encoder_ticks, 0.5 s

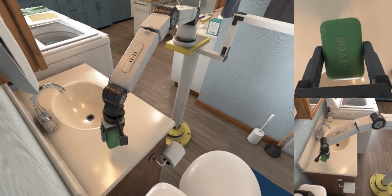R joints -13 74 44 -8 54 -59, 752 123 82, 16 -9 -98, 96 -24 17, 54. Camera 912 435 565, -55 -49 -67, -68 74 2
1902,2889,2554,1952,2665,1382,54

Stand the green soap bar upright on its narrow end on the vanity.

1830,2849,2658,1715,2719,1460,49
